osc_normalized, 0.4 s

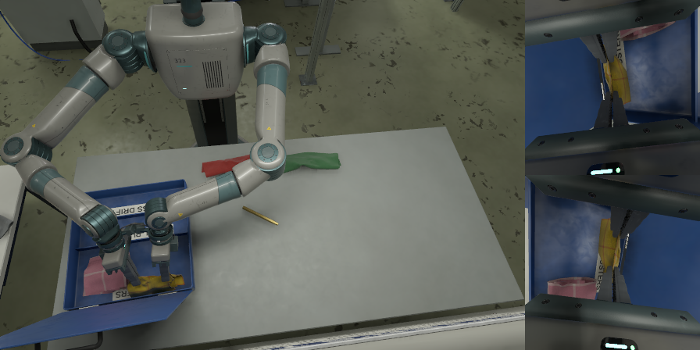R 753 -248 982, 47 13 -88, 88 7 48, 3. L 749 -157 981, 48 -11 -87, -88 -7 -48, 4. Base. Camera 952 91 2045, -45 8 -89, 11 99 4

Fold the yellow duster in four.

[-0.147, -0.009, -0.093, -0.003, -0.037, -0.001, 1.00, -0.147, -0.014, -0.094, -0.003, -0.037, -0.002, 1.00, 0.000, 0.000, 0.000]
